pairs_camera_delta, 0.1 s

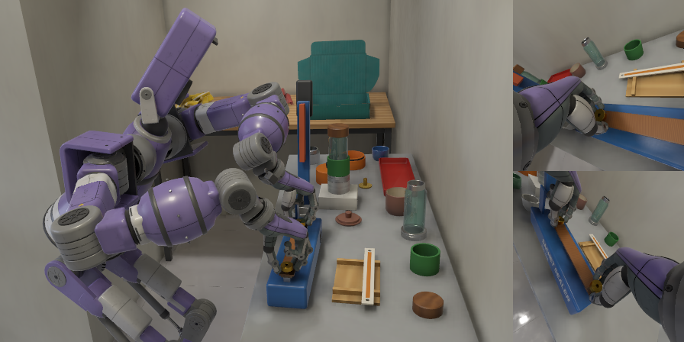R 63 194 1099, 6 93 36, 93 -19 33, 26, tips 15 26 124, 24 67 125, 7 66 126, -10 41 57. L 105 120 1281, 6 93 37, -90 21 -38, 27, tips 15 -25 125, 24 -67 126, 5 -67 125, -10 -41 57. Base. Camera 682, -6 -93 -37

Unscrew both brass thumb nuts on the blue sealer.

R: position x=-1 y=-1 z=+1 rotation rx=+1.6 ry=+23.7 rz=+9.3 grip=+1 thumb thumb_x=+0 thumb_y=+0 thumb_z=+0 index index_x=+0 index_y=+0 index_z=+0 middle middle_x=+0 middle_y=+2 middle_z=+0 ring ring_x=+0 ring_y=+0 ring_z=+2 | L: position x=+0 y=-1 z=+0 rotation rx=+1.6 ry=+23.2 rz=+9.1 grip=+1 thumb thumb_x=+0 thumb_y=+1 thumb_z=+0 index index_x=+0 index_y=-1 index_z=+0 middle middle_x=+0 middle_y=-1 middle_z=+0 ring ring_x=+0 ring_y=+0 ring_z=+2 | base forward=+0 left=+0 turn_left=+0.0
